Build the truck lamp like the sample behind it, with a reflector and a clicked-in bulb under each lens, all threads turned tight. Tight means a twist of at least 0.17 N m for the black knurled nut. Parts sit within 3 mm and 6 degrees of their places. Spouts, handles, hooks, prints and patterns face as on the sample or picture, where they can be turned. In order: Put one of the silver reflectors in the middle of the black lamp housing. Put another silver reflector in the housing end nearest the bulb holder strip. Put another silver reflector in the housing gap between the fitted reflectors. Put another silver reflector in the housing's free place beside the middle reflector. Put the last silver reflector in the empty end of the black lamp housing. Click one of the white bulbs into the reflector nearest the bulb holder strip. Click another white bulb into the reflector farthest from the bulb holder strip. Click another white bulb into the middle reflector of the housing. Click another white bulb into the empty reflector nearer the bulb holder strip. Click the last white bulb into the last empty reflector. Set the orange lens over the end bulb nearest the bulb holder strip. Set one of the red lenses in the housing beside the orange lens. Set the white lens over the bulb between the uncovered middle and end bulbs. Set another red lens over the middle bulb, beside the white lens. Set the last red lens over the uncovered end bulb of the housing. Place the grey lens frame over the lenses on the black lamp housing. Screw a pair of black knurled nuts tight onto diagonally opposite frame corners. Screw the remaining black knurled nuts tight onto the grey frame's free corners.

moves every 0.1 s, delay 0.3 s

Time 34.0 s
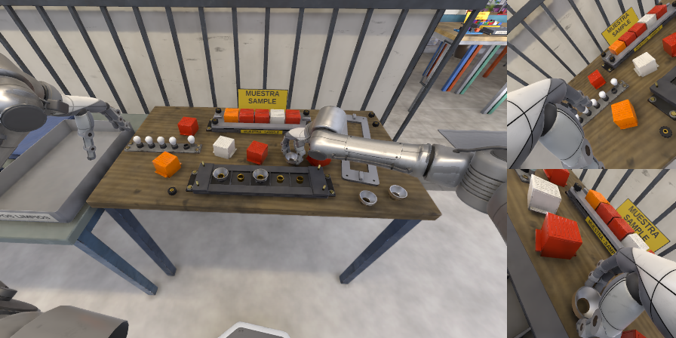C546 R537631394500600500455501589047t513518634i526581635m507581636r489544571e610568308 L406584360500600500481500402104t509510633i525388635m507387635r489387631e359587280 E511546

Rt501514498i499494499m499496498r500500497
R501498499t501512498r500500497
R501491499t501512499i500493499m500494499r500500497
R500481499t501512499r500500497
R499468498t500512499r500500497
R496458496t500512498r500500497
R484457489t500512498r500501497
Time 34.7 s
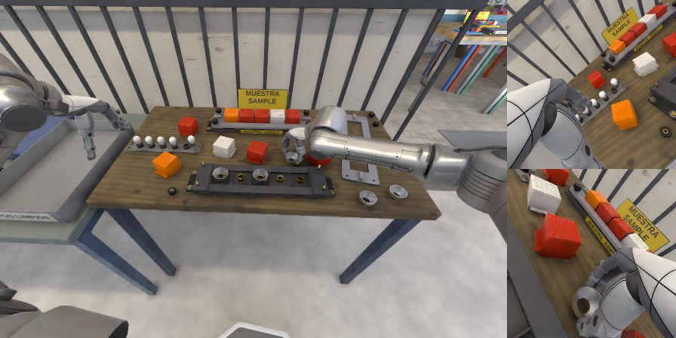C546 R537629394500600500455501589045t513519634i526580635m507580635r489544567e610566308 L406584360500600500481500402104t509510633i525388635m507387635r489387631e359587279 E511546

R469463481t500512498r500501497
R457478475t500512498e484489511
R452491472t500512498r500501498
R449498470t500512498
R449500470t500512498r500501499
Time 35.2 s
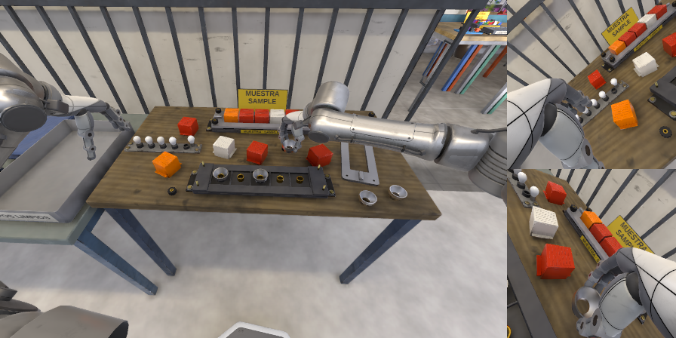C546 R528611389500600500455500589045t513519634i526580635m507580636r489545562e608557311 L405584360500600500481500402104t509510633i525388635m507387635r489387631e358587280 E511546

R449500470t500512498r500501499
R451503471t500512498
R459512475500499501500t500512498
R469522481t500512498e477518505
R483525489t500512498e485516502
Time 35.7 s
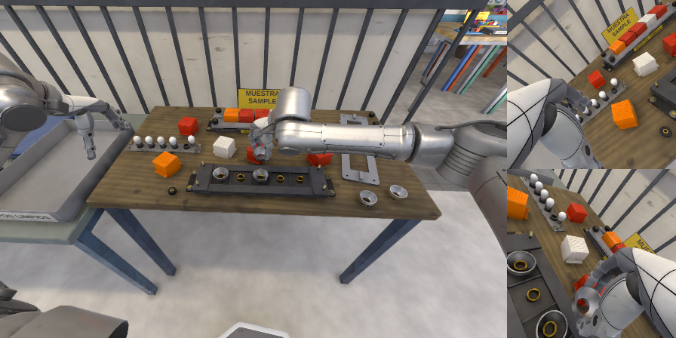C546 R501610375501600500455500589045t513519634i526580635m507580636r489546560e594560318 L406584360500600500481500402104t509510633i525388635m507387635r489387631e359587280 E511546

R493521494t500512498
R499512497t500512498
Rt500512498
Rt500512498
Rt500512498
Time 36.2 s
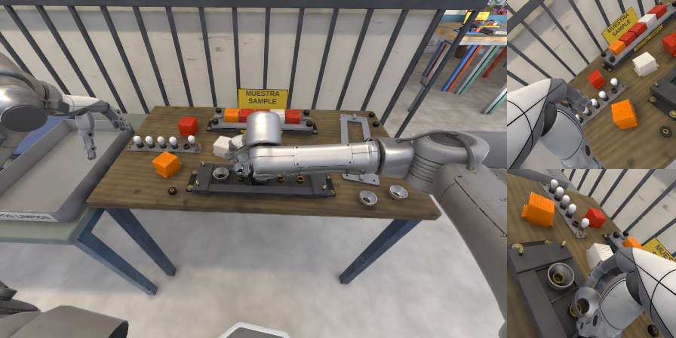C546 R490620368500600499454500589045t513519634i526580635m507580636r489546560e587567319 L406584360500600500481500402104t509510633i525388635m507387635r489387631e359587280 E511546

Rt500512498i499493499
R502502500501500500500t500512498
R502505500t500512498
R501507499t500512498
R500507499t500512498
R501508499t500512498
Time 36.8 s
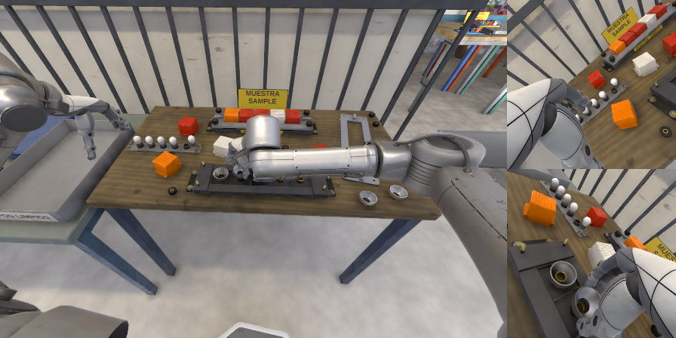C546 R490622368500600500454500589045t513519634i526579636m507580636r489546560e588568319 L406584360500600500481500402104t509510633i525388635m507387635r489387631e359587280 E511546

R501508498t500512498
R501506498t500512498
Rt500512498
Rt500512499
Rt500512499
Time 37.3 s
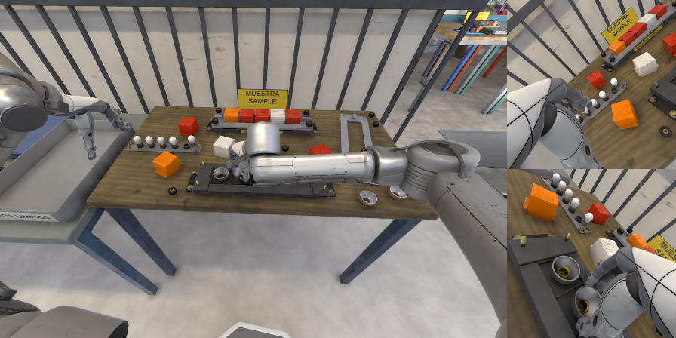C546 R490626368500600500454500589045t513519634i526579636m507580636r489546560e587571318 L406584360500600500481500402104t509510633i525388635m507387635r489387631e359587280 E511546

Rt500509499i499495499m500496499
Rt500503500i500498500m500499500
R501500499t500500499i500501500m500501500
Rt500499500
Ri500501500m500501500
R501499499t500499500i500501500m500501500
Rt500497500i500503500m500503500
R501497499t499494500i500508500m500508500r500499503
R501496499t499492500i500510500m500510500r500498506
R501490499t499493500i500509500m500509500r500498508
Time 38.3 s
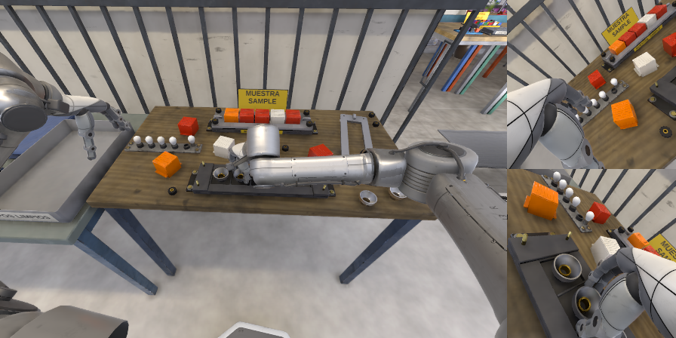C546 R490626368500600500454500589049t513516634i526581636m507582636r489546560e587572318 L406584360500600500481500402104t509510633i525388635m507387635r489387631e359587280 E511546

R504483498t499497500r500498507
R517479495r500499505
R533479492e530483493
R547484490
R555491488r500500501
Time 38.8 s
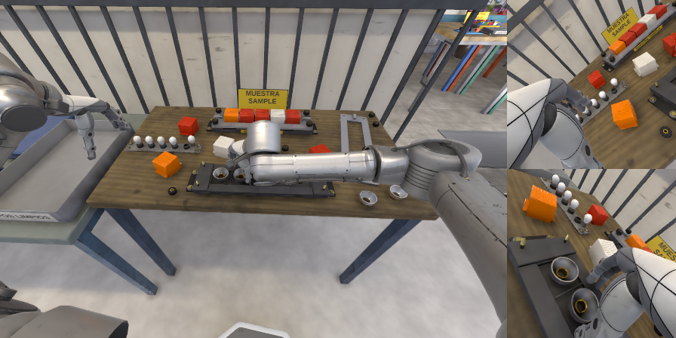C546 R491622368500600500454500589069t512508634i526593636m507593636r489543569e590568318 L406584360500600500481500402104t509510633i525388635m507387635r489387631e359587280 E511546

R558497487
R559499487e548492471
R559499488e547489468
R559500488e543490466
R558500487e540489464
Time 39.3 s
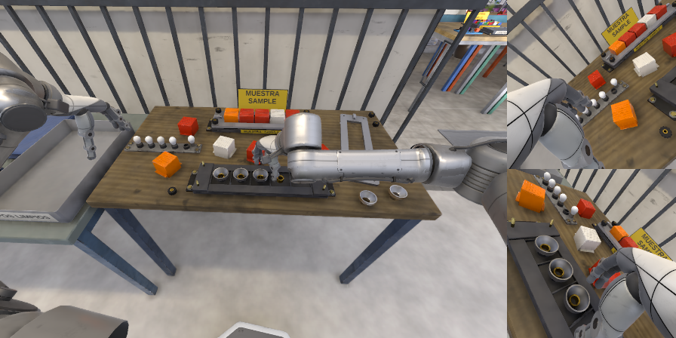C546 R516616363500600501454499589069t512508634i526593636m507594636r489543571e614563306 L406584360500600500481500402104t509510633i525388635m507387635r489387631e359587280 E511546

R558500487e539486461
R559499487
R559499487
R558499488
R558500488
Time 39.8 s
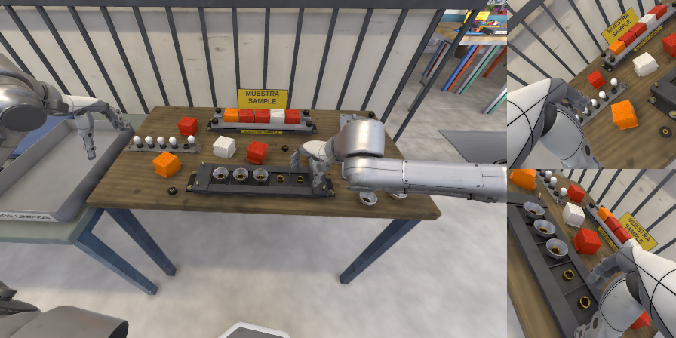C546 R546616357500600501454499589069t512508634i526593636m507594636r489543571e636557285 L405584360500600500481500402104t509510633i525388635m507387635r489387631e358587280 E511546

R557502488
R555504488
R548509490e510486471
R541515491499501499500
R527517494
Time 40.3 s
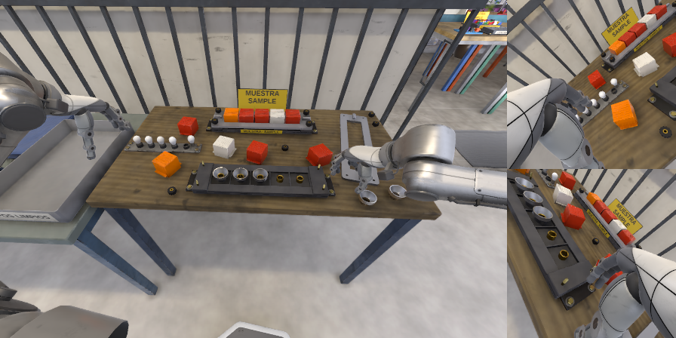C546 R575617350500600501454499589069t512508634i526593636m507594636r489543571e649548263 L405583360500600500481500402104t509510633i525388635m507387635r489387631e358587280 E511546

R514517496
R504511498500500500500
hold
hold
hold
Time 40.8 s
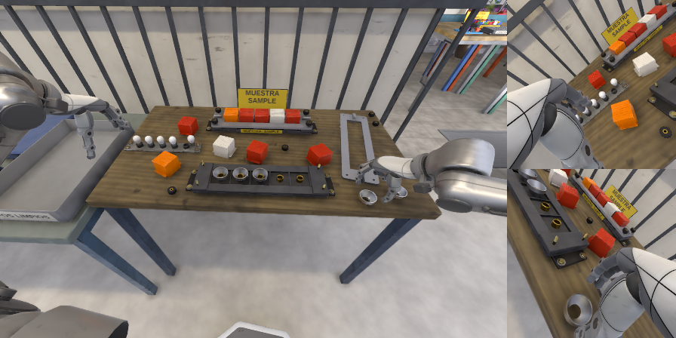C546 R591624347500600500455500589069t512508634i526593636m507594636r489543571e651547256 L405583361500600500481500402104t509510633i525388635m507387635r489387631e358587280 E511546

hold
hold
R500499500
hold
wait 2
R500505498t501503500i500497500m500496500
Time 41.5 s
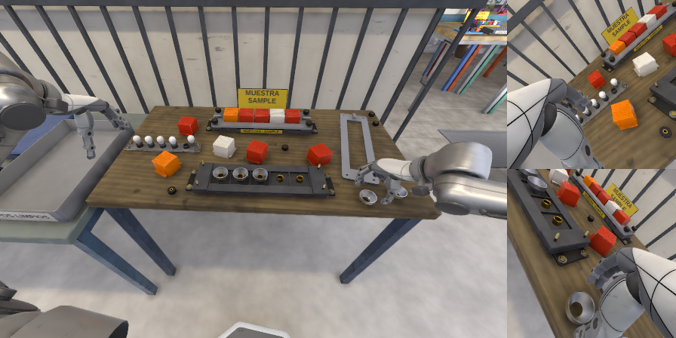C546 R590624348500600500455500589069t512508634i526593636m507594636r489543571e651547256 L405583361500600500481500402104t509510633i525388635m507387635r489387631e358587280 E511546

R499510498t501505500i500496500m500495500
R500514499i500496500m500495500
R500513499t501504500i500495500m500495500
R500508499t501504500i500495500m500494500
Rt501504500i500495500m500494500
R500500499t501504500i500495500m500494500
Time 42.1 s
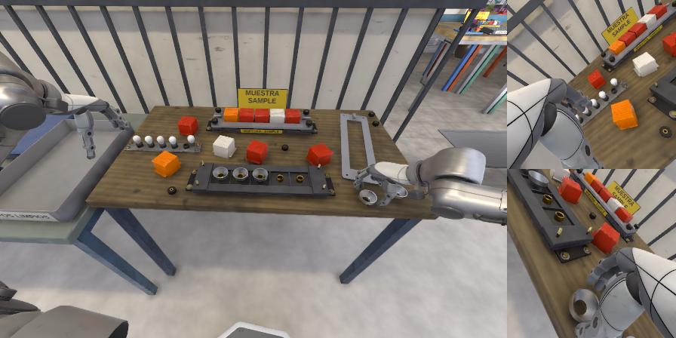C546 R590629347500600500455500589059t512513634i526588636m507588636r489543571e651551256 L405583361500600500481500402104t509510633i525388635m507387635r489387631e358587280 E511546

Rt501504500i500494500m500494500
Rt501504500i500494500m500494500
Rt500499500i500494500m500499499
Rt500502500i499499500m500498499
Rt501507499i499498499m500496498r500500499
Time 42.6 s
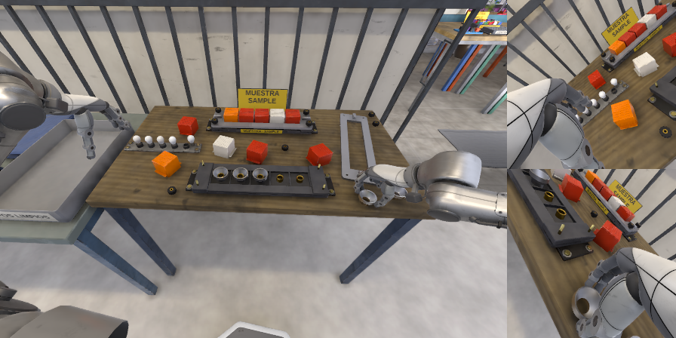C546 R590630347500600500455500589047t513517634i526580636m507580636r489543571e651552257 L405583361500600500481500402104t509510633i525388635m507387635r489387631e358587280 E511546

Rt501513499i499497499m500495499r500500497
Rt501514499i500495499m500494499
Rt501513499i500494499r500500497
R500498499t501512498m500493498r500500497
R500492499t501512498r500500497
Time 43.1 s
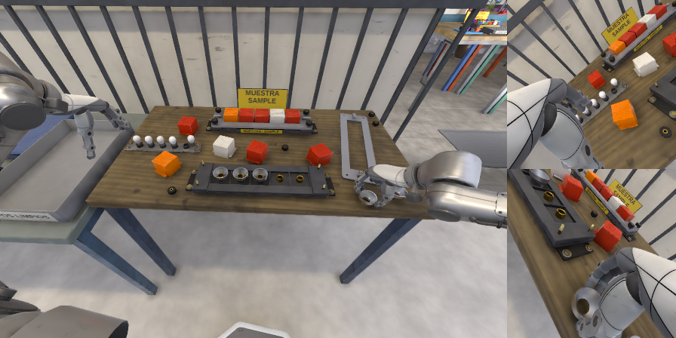C546 R590630347500600500455500589045t513518634i526579635m507579635r489543569e651552257 L405583361500600500481500402104t509510633i525388635m507387635r489387631e358587280 E511546

R500484499t501512498i499494499r500500497
R500472499t501512498r500501497
R498464499t501512498r500501497
R487462502t501512498r500501497
R473467506t501512498r500501498e493489519
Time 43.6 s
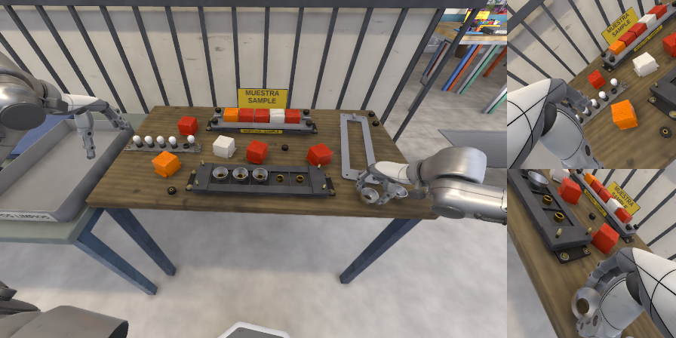C546 R590624347500600500455500589045t513518634i526579635m507579635r489543564e651548256 L405583361500600500481500402104t509510633i525388635m507387635r489387631e358587280 E511546

R459480511t501512498r500501498e489499532
R450492513t501512498r500501499
R447499514t501512499r500502499
R447499514t501512499
R447499513t501512499
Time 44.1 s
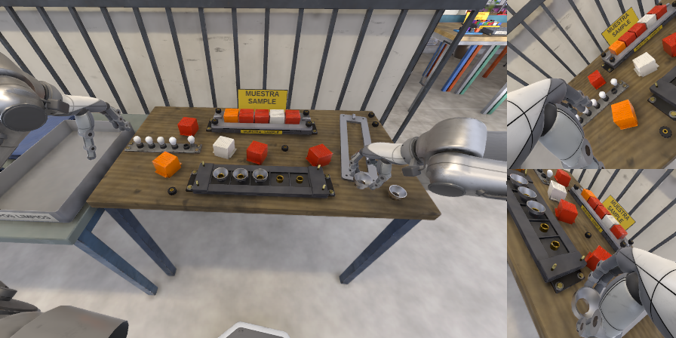C546 R575612352500600500455500589045t513518634i526579635m507579635r489545561e647545266 L405584361500600500481500402104t509510633i525388635m507387635r489387631e358587280 E511546

R447499513t501513498
R447499513t501513498
R447499513t501513498e464510542
R448499513t501512498
R450500513t501512498
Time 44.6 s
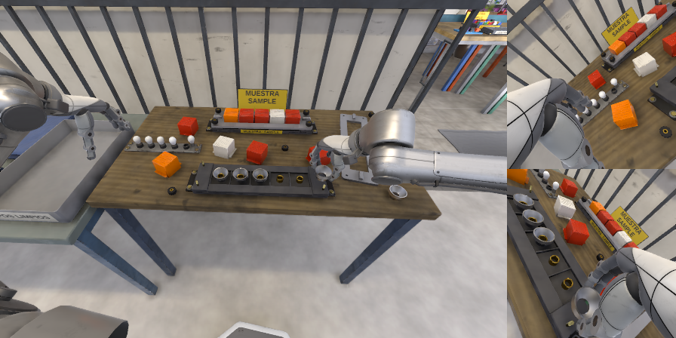C546 R548612360500600499455501589045t513518634i526579635m507579635r489547560e634554289 L405584360500600500481500402104t509510633i525388635m507387635r489387631e358587280 E511546

R458509510t500512498
R469516507t501512499
R484519503t500512499
R496517500t500512498
R501511499t501513498
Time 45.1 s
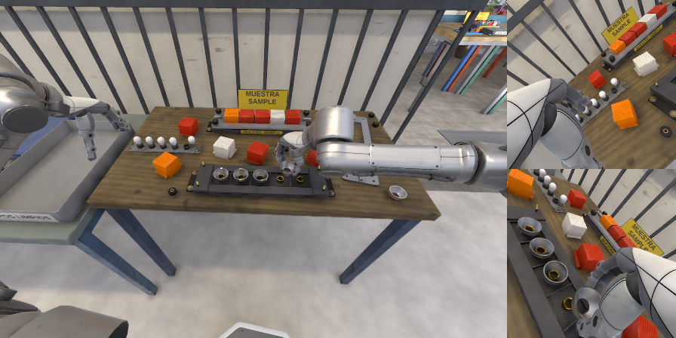C546 R525616366501600499455501589045t513518634i526579635m507579635r489547560e617561305 L406585360500600500481500402104t509510633i525388635m507387635r489387631e359588279 E511546

Rt501513498
Rt500512498
Rt500512498
Rt500512498m499494499
Rt500513498
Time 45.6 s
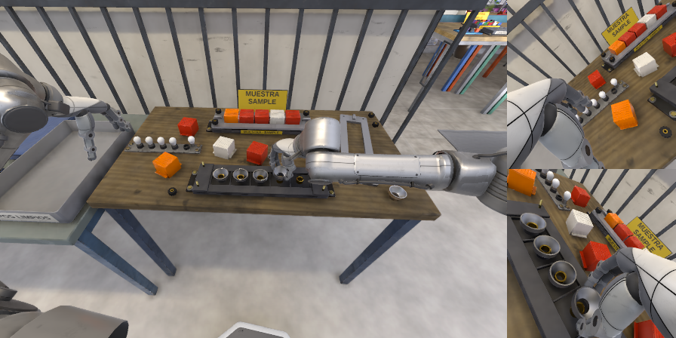C546 R523621367500600500455500589045t513518634i526579635m507579635r489547560e615565305 L406584360500600500481500402104t509510633i525388635m507387635r489387631e359588279 E511546

R502499498t500512498
R502499498t500512498
Rt500512498
Rt500512498
Rt500512498
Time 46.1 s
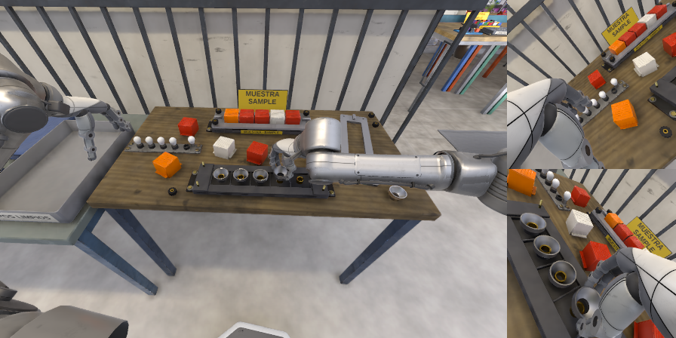C546 R523621366500600500455500589045t513518634i526579635m506579636r489547560e615565305 L406584360500600500481500402104t509510633i525388635m507387635r489387631e359588279 E511546

Rt500512498
R501500499t500512498
R501501499501500499500t500512499
R500503499t500512499
R500504499501500499500t500512499
R501505499t500513498e499501501
R501506499t500513498
R501506499t500512498
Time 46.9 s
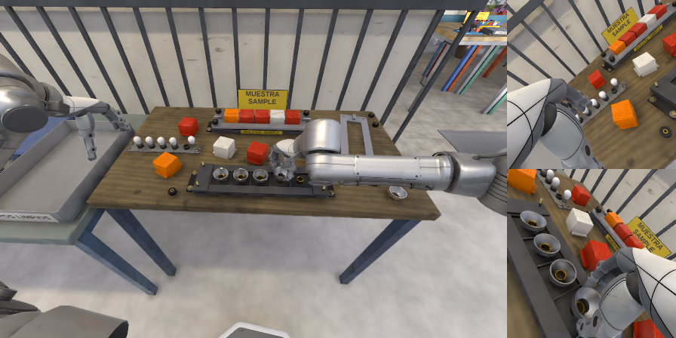C546 R523622366501600501455500589045t513518634i526579635m506579636r489547560e615566305 L406584360500600500481500402104t509510633i525388635m507387635r489387631e359588279 E511546

R501508499t500512498
R501507499t500512498
Rt499512498
Rt499512498
Rt499512498
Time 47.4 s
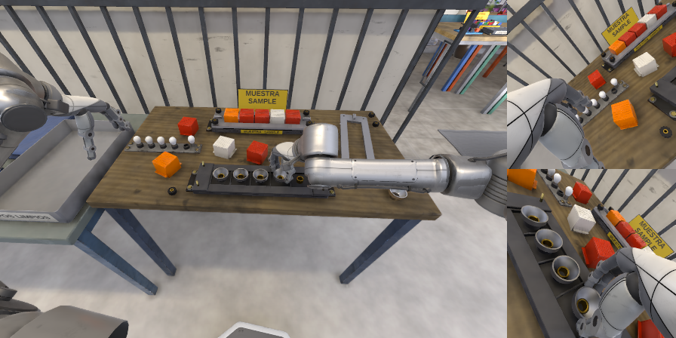C546 R523626367502600501455500589045t513518634i526579635m506579636r489547560e615567305 L406584360500600500481500402104t509510633i525388635m507387635r489387631e359587280 E511546

Rt499512498
Rt500506499i500497499m500497499
R501500499t500500501i500499500m500499500
Rt500499500i500501500m500501500
hold
R501499499t500500499i500501500m500501500
Rt500499500i500501500m500501500
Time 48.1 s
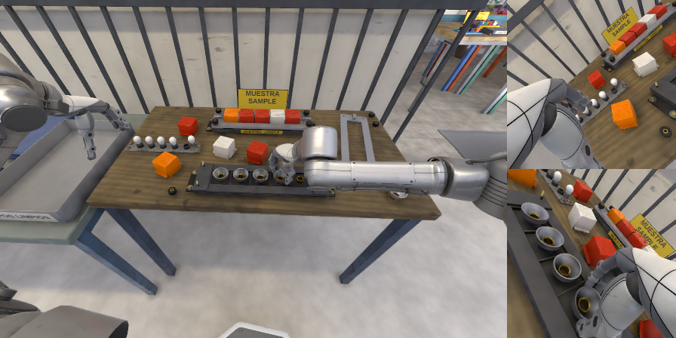C546 R523626367502600501455500589048t513516634i526580635m506580636r489547560e615568305 L406584360500600500481500402104t509510633i525388635m507387635r489387631e359587280 E511546

R500498499t499495500i500506500m500506500
Rt499493500i500510500m500510500r500498505
R501493498t499491500i500511500m500512499
R501487498t499495500r500499506
R508480498t500498500r500499506
R520475496t500501500m500501500r500499505
R534476494r500499504
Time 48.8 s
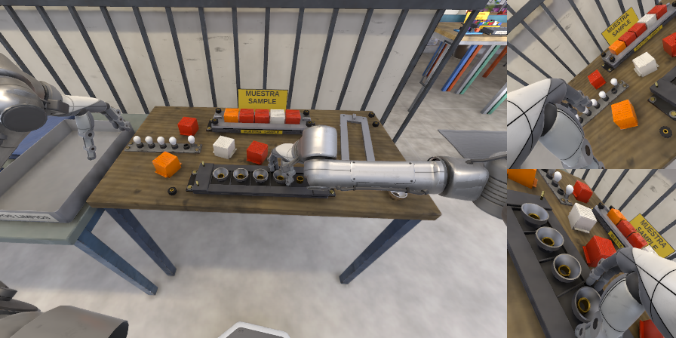C546 R523625367502600501455500589067t512508634i526591636m506592635r489545565e615566305 L406584360500600500481500402104t509510633i525388635m507387635r489387631e359587280 E511546

R547483493e534479474
R554491492e536482468
R557495491e535483465
R556498491
R557500491
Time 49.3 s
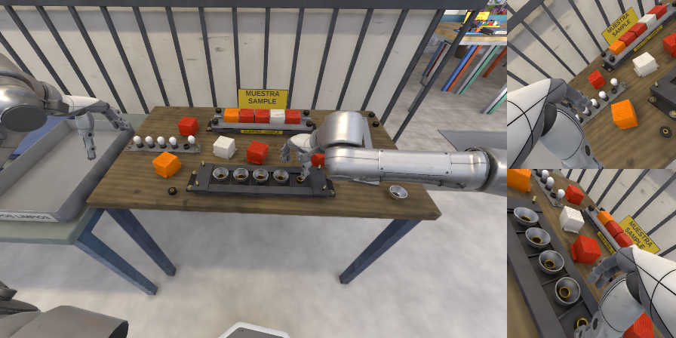C546 R538615364502600501455499589069t512508634i526593635m506594635r489544571e629557294 L406584360500600500481500402104t509510633i525388635m507387635r489387631e359587280 E511546

R556499491499500501500
R557499490
R557499491
R557500491e516482466
R556500492e513480469
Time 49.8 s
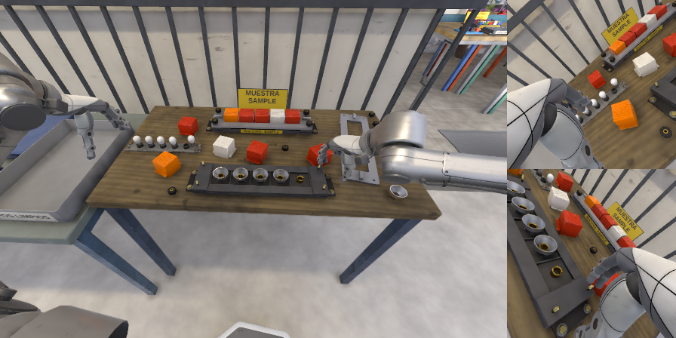C546 R567614360500600501455499589069t512508634i526593635m506594635r489544571e644549274 L405583360500600500481500402104t509510633i525388635m507387635r489387631e358587280 E511546

R556499491
R554502491
R553505492499500500500
R547510493
R540516493
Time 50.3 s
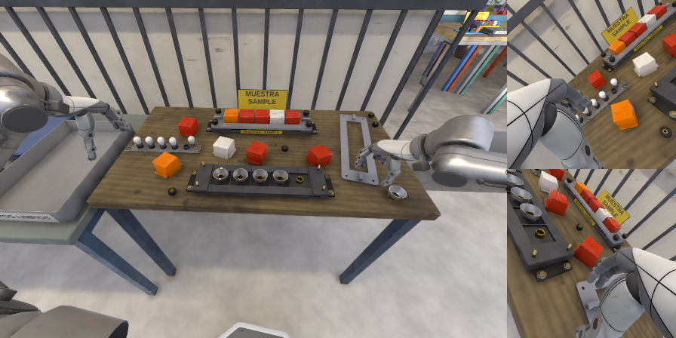C546 R596615356500600501455499589069t512508634i526593635m506594635r489544571e650541257 L405584360500600500481500402104t509510633i525388635m507387635r489387631e358588280 E511546

R528521494
R515520497
R506515499
hold
hold
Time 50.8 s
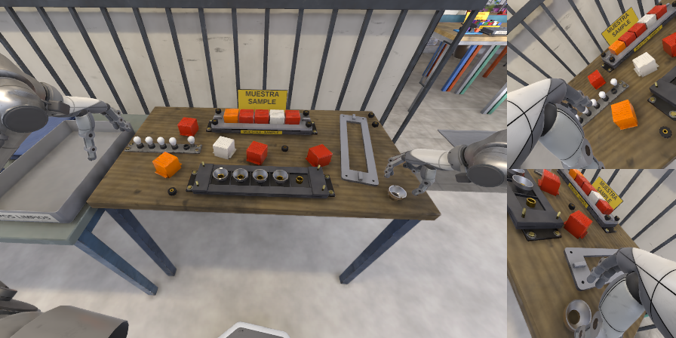C546 R616623352500600500455500589069t512508634i526593635m506594635r489544571e652541252 L405584361500600500481500402104t509510633i525388635m507387635r489387631e358588280 E511546

hold
R499499498
hold
hold
hold
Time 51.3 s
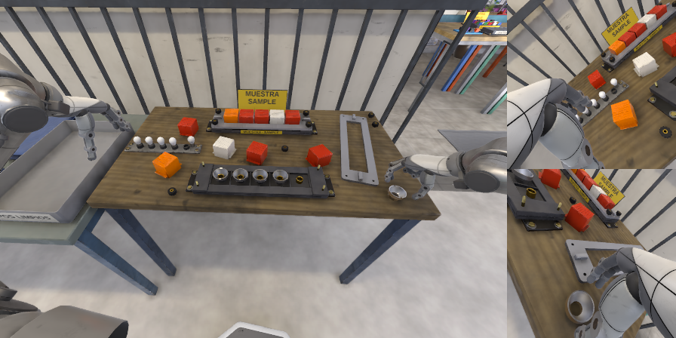C546 R617626353500600500455500589069t512508634i526593635m506594635r489544571e652542252 L405584361500600500481500402104t509510633i525388635m507387635r489387631e358588280 E511546

hold
R499499500
hold
R499499499
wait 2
R500505499t500502500i500498500m500498500
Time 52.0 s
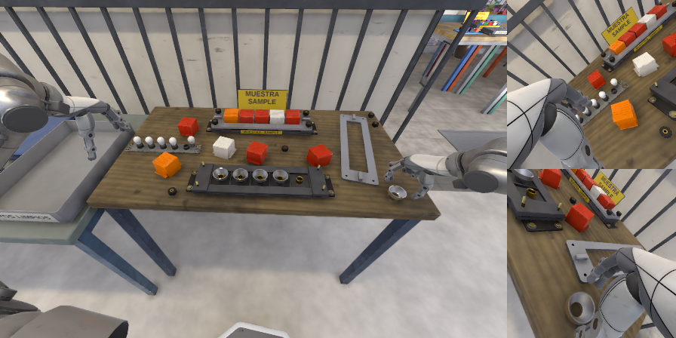C546 R617626352500600500455500589069t512508634i526593635m506594635r489544571e652542252 L405584361500600500481500402104t509510633i525388635m507387635r489387631e358588280 E511546

R500510499t501506500i500495500m500495500
R500514499
R500513499t501505500i500495500m500495500
R499508499t501504500i500495500m500495500
Rt501504500i500495500m500495500
R500499499t501504500i500495500m501495500
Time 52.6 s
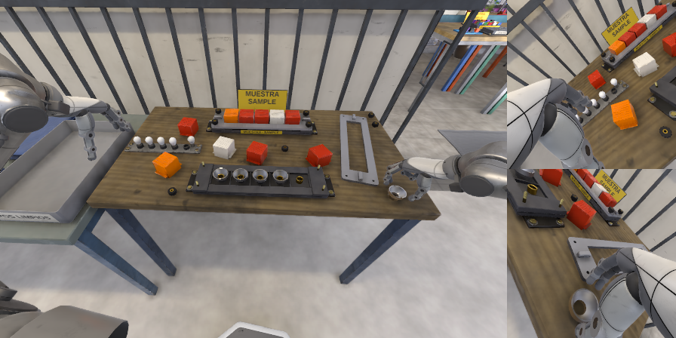C546 R617630352500600500455500589060t512513634i526588635m506590635r489544571e652545253 L405584361500600500481500402104t509510633i525388635m507387635r489387631e358588280 E511546

Rt501504500i500495500m501495500
Ri500495500m500495500
Rt500499500i499499500m500495500
Rt500502500i499499500m500499500
Rt500508499i499497499m500499499r500500498
